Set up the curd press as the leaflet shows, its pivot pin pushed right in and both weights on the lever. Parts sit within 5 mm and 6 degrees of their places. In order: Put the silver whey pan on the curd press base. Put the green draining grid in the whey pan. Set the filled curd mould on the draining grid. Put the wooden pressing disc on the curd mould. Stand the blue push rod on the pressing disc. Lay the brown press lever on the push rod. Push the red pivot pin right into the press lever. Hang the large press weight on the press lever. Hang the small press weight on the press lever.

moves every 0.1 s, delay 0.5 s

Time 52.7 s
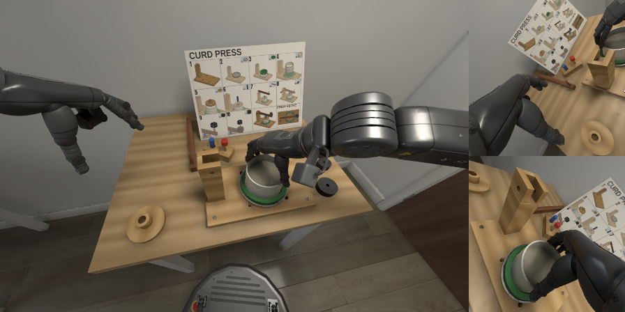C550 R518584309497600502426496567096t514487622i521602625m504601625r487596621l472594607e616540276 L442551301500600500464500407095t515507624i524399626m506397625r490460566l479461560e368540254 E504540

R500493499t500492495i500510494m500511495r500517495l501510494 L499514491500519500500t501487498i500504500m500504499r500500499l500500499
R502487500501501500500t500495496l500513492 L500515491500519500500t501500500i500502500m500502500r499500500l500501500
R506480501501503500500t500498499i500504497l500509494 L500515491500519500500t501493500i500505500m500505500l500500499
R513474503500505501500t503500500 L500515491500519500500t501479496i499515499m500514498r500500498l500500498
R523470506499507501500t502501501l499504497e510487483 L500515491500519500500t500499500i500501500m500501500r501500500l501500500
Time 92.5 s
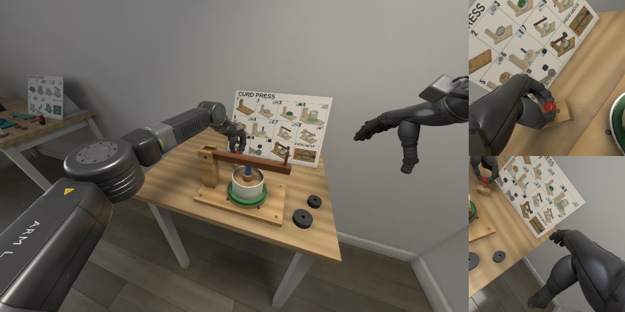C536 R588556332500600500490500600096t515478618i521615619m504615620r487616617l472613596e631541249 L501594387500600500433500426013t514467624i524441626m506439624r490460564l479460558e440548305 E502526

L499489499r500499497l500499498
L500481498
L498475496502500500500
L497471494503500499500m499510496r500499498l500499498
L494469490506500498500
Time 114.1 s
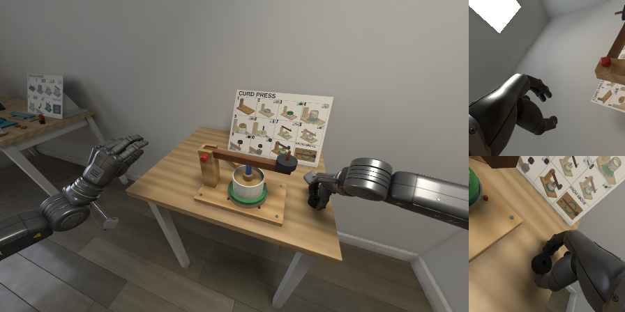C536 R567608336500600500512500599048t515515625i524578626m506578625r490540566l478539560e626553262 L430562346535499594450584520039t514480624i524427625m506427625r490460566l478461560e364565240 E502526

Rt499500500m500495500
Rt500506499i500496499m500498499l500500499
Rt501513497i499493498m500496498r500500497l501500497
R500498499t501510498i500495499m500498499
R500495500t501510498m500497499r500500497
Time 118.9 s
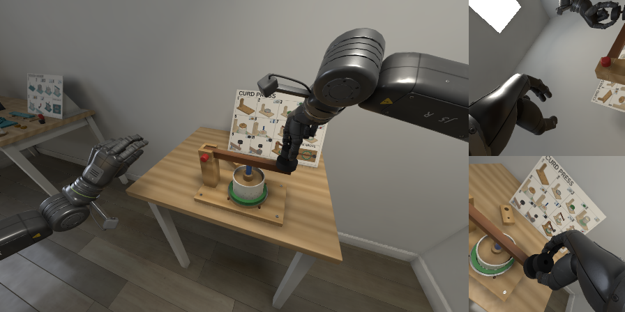C536 R535558336498600499512501599034t516521624i523571625m506571625r490543556l478542551e604528280 L430562346535499594450584520039t514480624i524427625m506427625r490460566l478461560e365565240 E502526

hold
R501500499500499500500t501513498i499493499m500495499
R501500499500498500500t500504500i500498500m500498500
Rt500499500i500501500m500501500
Rt500499500i500501500m500501500
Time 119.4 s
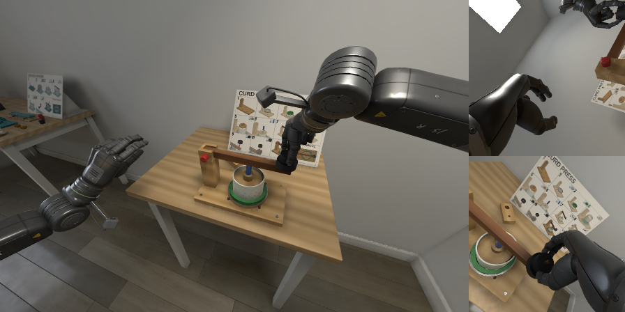C536 R535562336498600500512500599035t516521624i523571625m506570625r490543556l478542551e605529280 L430562346535499594450584520039t514480624i524427625m506427625r490460566l478461560e365565240 E502526

Rt500499500i500502500m500502500
Rt500498500i500502500m500503500
R501496499t500495500i500506500m500506500r500499501l500499501
R501492499t500491500i500509500m500510500r500499502l500500503
R501485499t500493500i500508500r500498506l500499504
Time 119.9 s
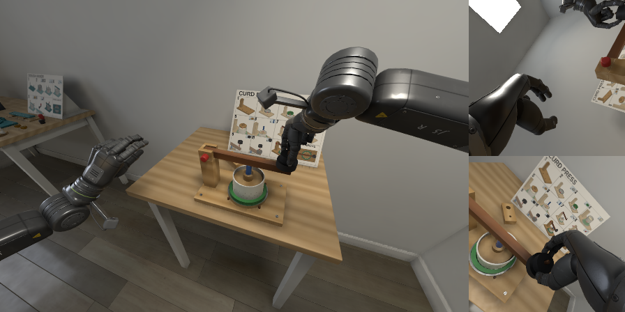C536 R535562336498600500511500599038t515519624i524573625m506572625r490543556l478542551e605529280 L430562346535499594450584520039t514480624i524427625m506427625r490460566l478461560e365565240 E502526

R501479498500501500500r500499504l501497504
R503473494m500502500r500497504l501498505
R506471489r500499505
R511470481
R515471473l500500502
R518472467
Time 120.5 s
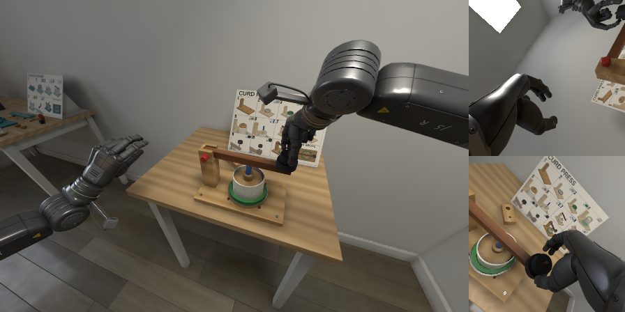C536 R535558336498600500511500599056t515511624i524582626m506582625r490541560l478541554e604527280 L430562346535499594450584520039t514480624i524427625m506427625r490460566l478461560e365565240 E502526

R520474463r500500501e517490476
R521478460
R521481459
R520486462e517498475
R518490468e515496474
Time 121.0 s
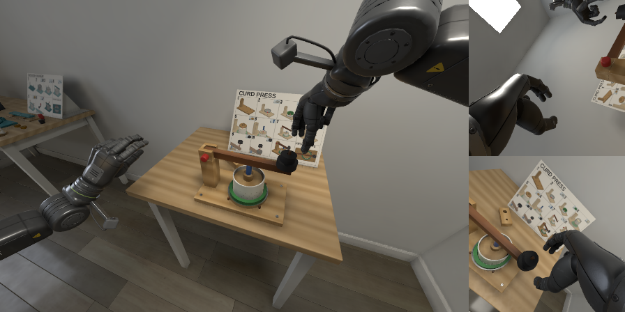C536 R540543328498600500511500599058t515510624i524583626m506583625r490540565l478539559e608522273 L430562346535499594450584520039t514480624i524427625m506427625r490460566l478461560e365565240 E502526

R513494476e511497479
R508496484e507499487
R504499493
hold
hold
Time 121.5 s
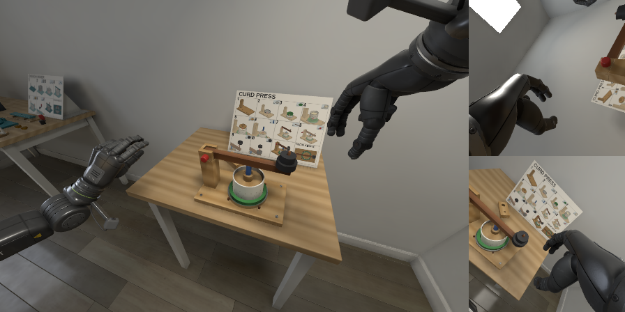C536 R550534309498600501512500599058t515510624i524583626m506583625r490540566l478539560e617519260 L430562346535499594450584520039t514480624i524427625m506427625r490460566l478461560e365565240 E502526

hold
hold
hold
hold
hold
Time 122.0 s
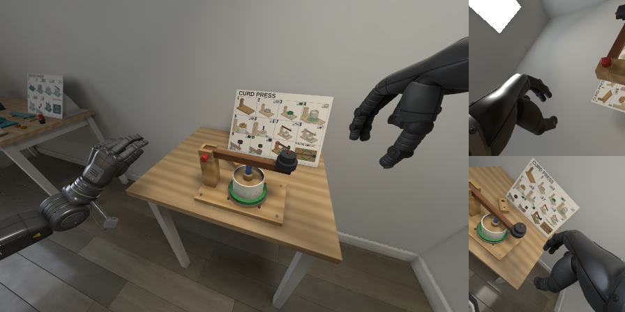C536 R553533303498600500511500599058t515510624i524583626m506583625r490540566l478539560e619519257 L430562346535499594450584520039t514480624i524427625m506427625r490460566l478461560e365565240 E502526

hold
hold
hold
hold
hold
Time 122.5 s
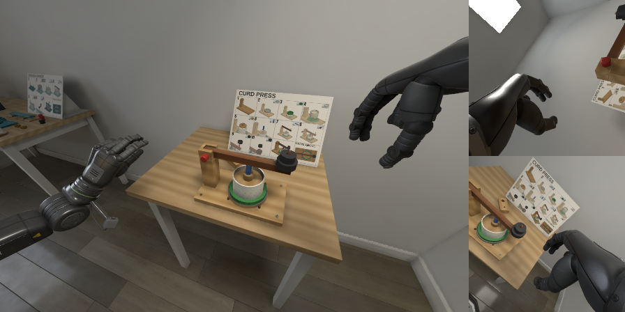C536 R553533303498600500511500599058t515510624i524583626m506583625r490540566l478539560e619519257 L430562346535499594450584520039t514480624i524427625m506427625r490460566l478461560e364565240 E502526

hold
hold
hold
hold
hold
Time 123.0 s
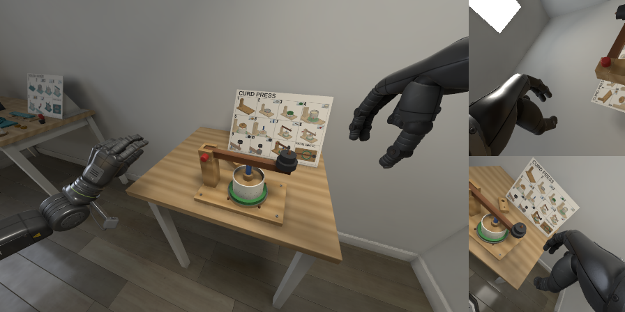C536 R553533303498600500511500599058t515510624i524583626m506583625r490540566l478539560e619519257 L430562346535499594450584520039t514480624i524427625m506427625r490460566l478461560e365565240 E502526

done
